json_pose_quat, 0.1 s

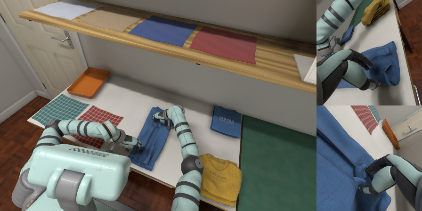R 679 16 826, 14 0 -99, 14 99 2, 32, tips 13 17 104, 18 61 106, 4 62 105. L 432 65 874, 0 0 -100, -57 82 0, 38, tips 13 -14 105, 18 -64 105, 3 -65 105. Base. Camera 103 -170 1641, 64 22 -74, 38 -92 5
{"right": {"position": [0.679, 0.016, 0.826], "rotation": [0.071, 0.069, 0.995, 0.006], "gripper": 0.032, "thumb": [0.013, 0.017, 0.104], "index": [0.018, 0.061, 0.106], "middle": [0.004, 0.062, 0.105]}, "left": {"position": [0.432, 0.065, 0.874], "rotation": [0.001, -0.300, 0.954, 0.001], "gripper": 0.038, "thumb": [0.013, -0.014, 0.105], "index": [0.018, -0.064, 0.105], "middle": [0.003, -0.065, 0.105]}, "base": [0.000, 0.000, 0.000]}

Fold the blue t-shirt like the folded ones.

{"right": {"position": [0.679, 0.021, 0.822], "index": [0.018, 0.062, 0.105]}}
